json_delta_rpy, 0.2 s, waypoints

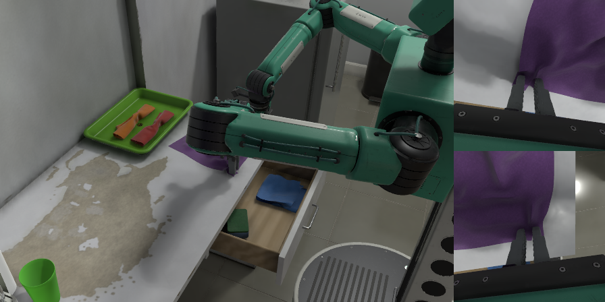R 524 -135 763, 0 -1 -100, -2 -100 1, 11. L 531 53 763, 1 0 -100, 0 -100 0, 15. Base. Camera 124 1059 1692, 31 -72 -62, -92 -40 1

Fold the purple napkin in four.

{"right": {"position": {"x": -0.1, "y": 2.8, "z": -1.9}, "rotation": {"roll": 0.0, "pitch": 0.1, "yaw": 0.0}, "grip": 0.07}, "left": {"position": {"x": -0.1, "y": -2.2, "z": -1.9}, "rotation": {"roll": 0.0, "pitch": 0.1, "yaw": -0.5}, "grip": 0.10}, "base": {"forward": 0.0, "left": -0.1, "turn_left": 0.0}}
